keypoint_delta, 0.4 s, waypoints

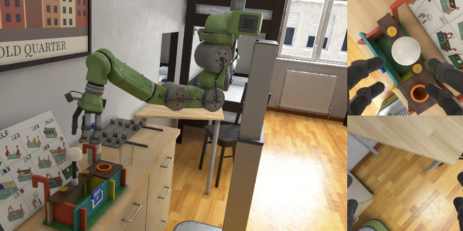R 347 461 2101, -25 90 36, 87 5 48, 126, tips 18 -74 147, 18 74 147, -18 74 147, -18 -74 147. L -269 413 939, -20 97 -14, -59 0 80, 54, tips 18 35 147, 18 -35 147, -18 -35 147, -18 35 146. Base. Camera 686, 3 32 95, 100 -9 0

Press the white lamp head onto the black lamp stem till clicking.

R501501501500499500500500500t500500500i500500500m500500500r500500500 L537480521504500498499500506t500500500i500500500m500500500r500500500 B500500500
